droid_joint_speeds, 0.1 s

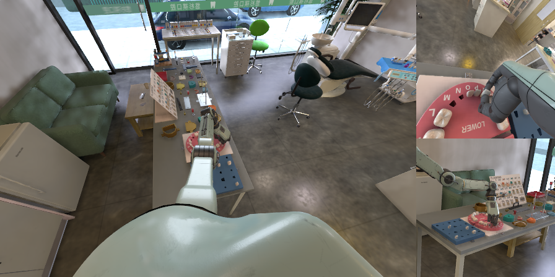R joints 37 49 37 -28 -93 108, 553 -473 27, 12 6 -99, -80 -58 -13, 2, tips 23 40 129, 24 68 131, 8 54 76, -14 52 67. Torso joints 739. Base. Head -35 52. Camera 92 -43 835, 51 -35 -78, -57 -82 0

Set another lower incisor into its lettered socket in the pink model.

[0.00, 0.06, -0.22, 0.00, 0.15, 0.08, 1.00, 0.000, 0.000, 0.000, 0.000, 0.000, 0.000, 0.000, 0.000, 0.000, 0.000, 0.000, 0.000, 0.000, 0.000, 0.000, 0.00, 0.00, 0.00]
